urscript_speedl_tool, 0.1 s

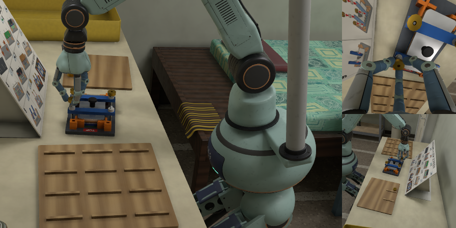R -203 753 1446, 0 100 0, 99 0 -11, 20, tips 0 -18 147, 15 9 147, -16 9 147. Base. Camera 837, 5 47 88, 99 -11 0

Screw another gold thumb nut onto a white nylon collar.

speedl(in_tool([0.011, -0.005, -0.001, 0.00, 0.00, -0.18]), a=5)
rq_move(246)
set_thumb([0.000, 0.000, 0.000])
set_index([0.000, 0.000, 0.000])
set_middle([0.000, 0.000, 0.000])
set_base([0.000, 0.000, 0.00])
